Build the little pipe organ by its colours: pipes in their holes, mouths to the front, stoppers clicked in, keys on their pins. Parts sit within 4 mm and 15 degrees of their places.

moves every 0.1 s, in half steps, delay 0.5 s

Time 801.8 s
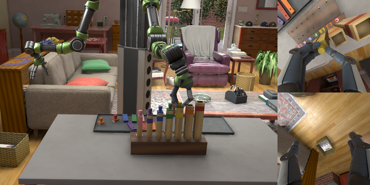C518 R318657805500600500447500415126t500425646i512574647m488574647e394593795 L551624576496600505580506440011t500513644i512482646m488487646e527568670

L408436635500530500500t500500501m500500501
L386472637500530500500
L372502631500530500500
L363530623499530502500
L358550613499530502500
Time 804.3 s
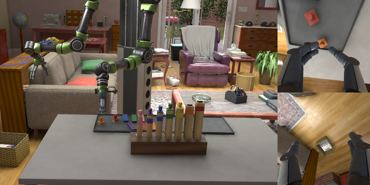C518 R318657805500600500447500415126t500425646i512574647m488574647e394593795 L453664648501600501508501400026t500522646i512479646m488479647e510597729

hold
hold
L504500498
hold
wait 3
L503512497
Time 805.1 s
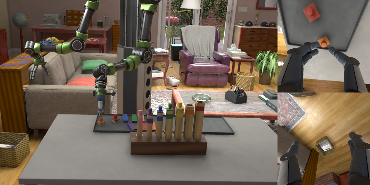C518 R318657805500600500447500415126t500425646i512574647m488574647e394593795 L451666649500600501506501400026t500522646i512479646m488479647e509596728

L501524493499500502500
L502534494
L501538496
L501534498
L502528501
L502518501
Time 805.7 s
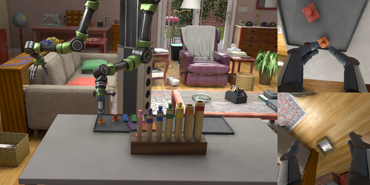C518 R318657805500600500447500415126t500425646i512574647m488574647e394593795 L451667649500600501506501400026t500522646i512479646m488479647e508596728

hold
hold
hold
hold
Lt500494500i500504501m500506500
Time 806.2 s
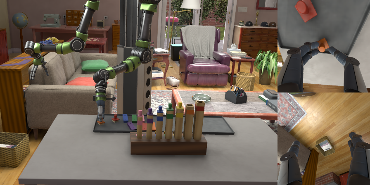C518 R318657805500600500447500415126t500425646i512574647m488574647e394593795 L451674648500600500506500400026t500522646i512479646m488479647e507596727

L504500501
Lt500494500i500505500m500506500
Lt500494500i500506500m500506500
Lt500494500i500506500m500506500
L502500501t500494500i500506500m500506500
Lt500496498i500503498m500503498
L502498501t500491495i500507496m500507496
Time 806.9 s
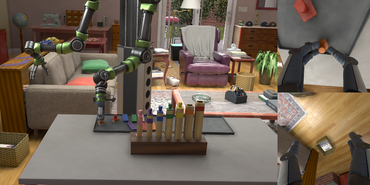C518 R318657805500600500447500415126t500425646i512574647m488574647e395593795 L451675648500600500506500400019t500518646i512482647m488483647e507596726

L502488501t500486493i500511495m500511495
L504470498t500485493i500512495m500512495
L515438494500494500500
L530408486500488500500t500487494
L556384471500480500500
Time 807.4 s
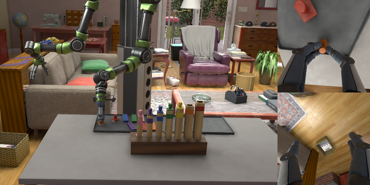C518 R318657805500600500447500415126t500425646i512574647m488574647e394593795 L451675648500600500506500400009t500513647i512486647m488488648e507596726

L580376457502474501500
L604380444502470501500
L620388434502468501500
L631398427503468500500
L638406422503466500500
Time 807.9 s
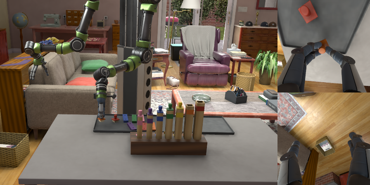C518 R318657805500600500447500415126t500425646i512574647m488574647e394593795 L452668647500600500509500400007t500511645i512486646m488488646e509596728

L641412422503466500500
L645416420501466498500
L646420419500468500500
L647424417500468500500
L647426417500466500500
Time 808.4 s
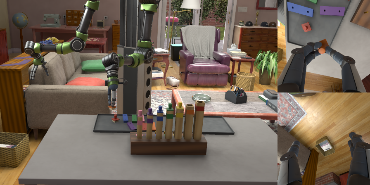C518 R318657805500600500447500415126t500425646i512574647m488574647e394593795 L470646637499600501527501404007t500511645i512486646m488488646e511597727

L649430416501466498500
L649432416501466498500
L650436414501466498500
L650440411500466500500
L651442410502466501500
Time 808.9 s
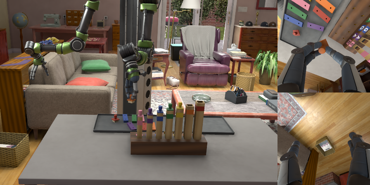C518 R318657805500600500447500415126t500425646i512574647m488574647e394593795 L497630621498600502547502412007t500511645i512486646m488488646e512595717

L652448408502468501500
L651454407500468500500
L646468403501468498500
L639482402501468498500
L615496416500472500500
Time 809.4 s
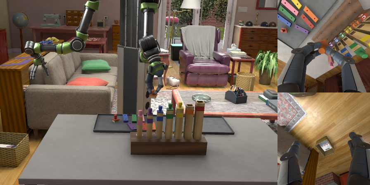C518 R318657805500600500447500415126t500425646i512574647m488574647e394593795 L522618607497600502564503423007t500511645i512486646m488488646e517589699

L584506434500478500500
L549508460498486499500
hold
hold
hold
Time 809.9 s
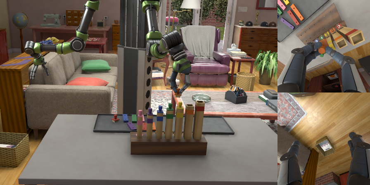C518 R318657805500600500447500415126t500425646i512574647m488574647e395593795 L550610588496600503579505439007t500511645i512486646m488488646e527575678

hold
hold
hold
hold
hold
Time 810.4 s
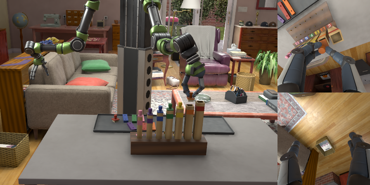C518 R318657805500600500447500415126t500425646i512574647m488574647e395593795 L564611577496600503586505449007t500511645i512486646m488488646e533566669

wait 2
L497514503499496502500
L497528503497492503500
L500532503
L500526503
L500522503
L500518503
L500514503
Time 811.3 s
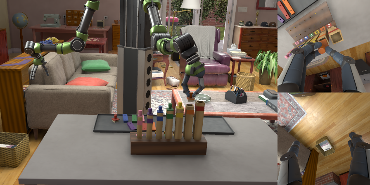C518 R318657805500600500447500415126t500425646i512574647m488574647e395593795 L563611577496600502586505449007t500511645i512486646m488488646e533566669

hold
hold
hold
Lt500488495i500513495
hold
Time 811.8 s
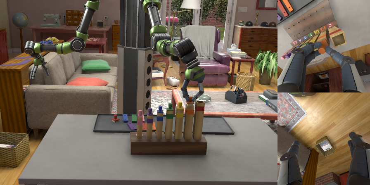C518 R318657805500600500447500415126t500425646i512574647m488574647e395593795 L563617577495600501588505452007t500511645i512486646m488488646e532567670

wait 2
L500510503t500482491i500517492m500516493
L500524503t500480490i500519491m500517492
L500536503m500517492
L500536503
L499538504
